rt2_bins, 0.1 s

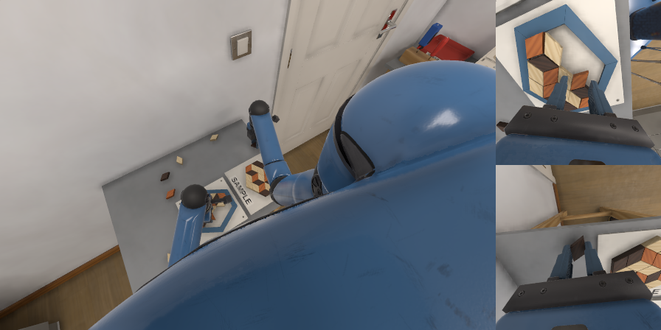R 487 -367 40, 1 0 -100, -100 -4 -1, 26. L 316 -10 49, 0 0 -100, -85 53 0, 40. Base. Camera 83 -37 809, 38 -26 -89, -57 -82 0

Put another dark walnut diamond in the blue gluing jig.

0 123 137 132 129 129 115 194 133 131 129 128 128 131 146 128 128 128
